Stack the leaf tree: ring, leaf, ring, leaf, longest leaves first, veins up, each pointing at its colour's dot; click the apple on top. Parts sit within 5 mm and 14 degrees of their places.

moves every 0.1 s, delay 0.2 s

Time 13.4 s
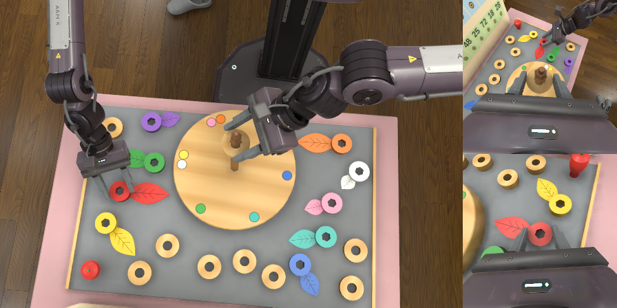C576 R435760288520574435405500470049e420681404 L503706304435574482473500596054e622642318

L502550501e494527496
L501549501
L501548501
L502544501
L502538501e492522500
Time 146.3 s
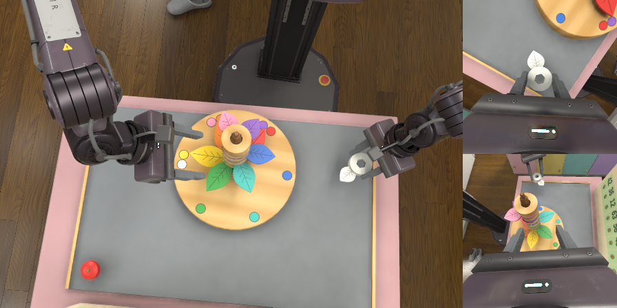C576 R483694293566575498497500400066e426637373 L573735303468594489468500595049e659646341

R468523477500526502500 L468447502500514500500e477474484
R468524477500526502500 L466448502500515500500e472472484
R468524477500526502500 L464449503500515500500
R468524477500526502500 L461451503500515500500
R468524476501526501500e500509497 L459453502500515500500
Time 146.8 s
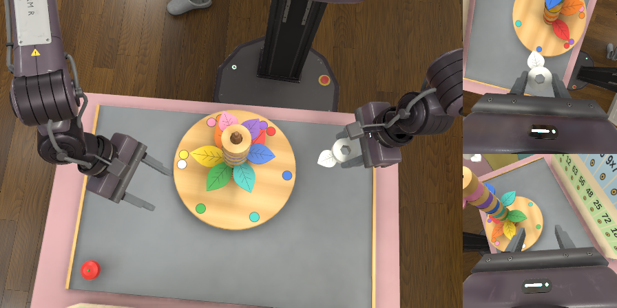C576 R465708279556577469451500413062e421646379 L555706304466594498495500600049e645631333

R468524476501525501500e502507493 L456458502500514500500
R468525476501525502500e503508490 L453463502500514501500
R467525477501526502500e504510488 L449471502500515501500
R467524477501526501500e507511484 L447478502500514501500
R468525477501526501500e510511480 L450488503500513500500
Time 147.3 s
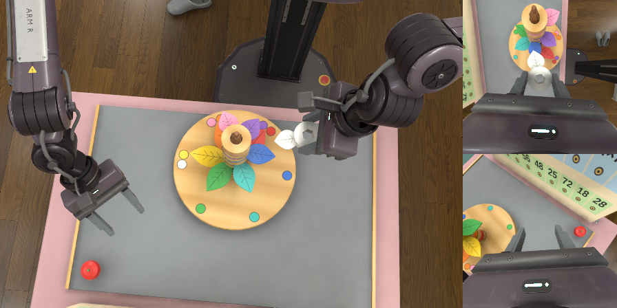C576 R446722266533579449416500446062e422650376 L530683304467594508523500597049e621617327

R470526477501525501500e512511476 L456495502500511500500
R473526478501525501500 L467498502500508501500
R476527480501525501500 L479500502499505501500
R482526483501522501500 L490501501499503501500
R488524487501519500500 L496500501
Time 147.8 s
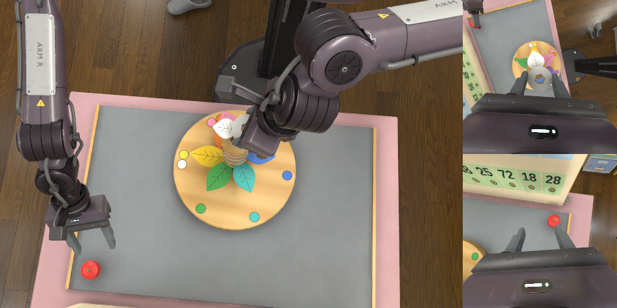C576 R426739252502581441400500497062e428657365 L505679305470594515543500590049e597614326

R493519491501515500500
R497514495501510501500
R499508498500505501500
R500503500500502500500
R501500501500501500500
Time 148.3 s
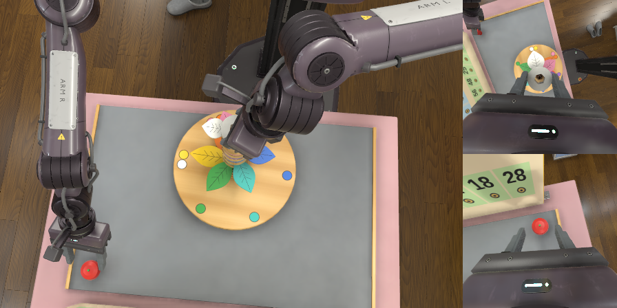C576 R422748247488582444402500521062e435663357 L503679305469594515544500590049e596614327

hold
hold
hold
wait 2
R503497502 L503499501
hold
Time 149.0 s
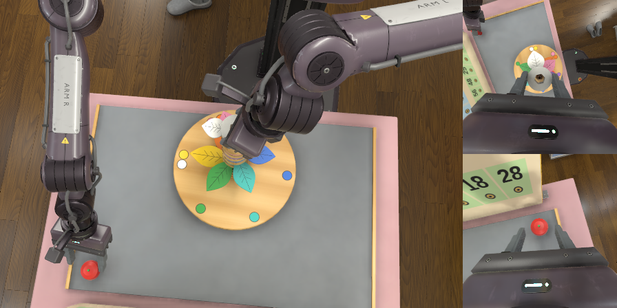C576 R422749247487582444402500522062e435664356 L503679305469594515544500590049e596614326

hold
hold
hold
R501504498 L502501501
R500510495 L502503501
